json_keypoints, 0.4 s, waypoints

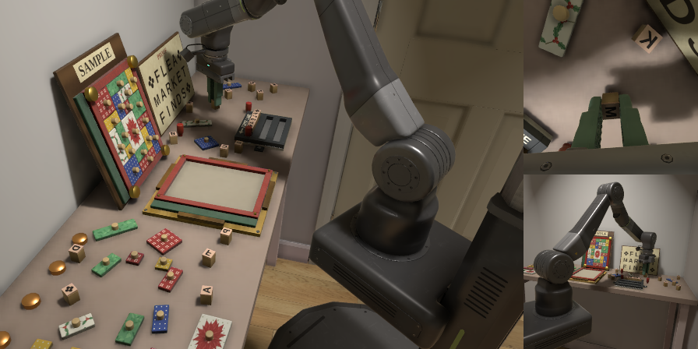R 660 10 36, 0 0 -100, 100 1 0, 16. Camera -216 677 575, 57 -58 -58, -67 -74 7
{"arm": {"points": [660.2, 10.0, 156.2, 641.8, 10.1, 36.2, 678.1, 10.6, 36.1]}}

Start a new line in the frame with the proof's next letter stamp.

{"arm": {"points": [627.4, -5.9, 210.0, 617.2, -7.2, 90.0, 637.0, -4.2, 90.0]}}
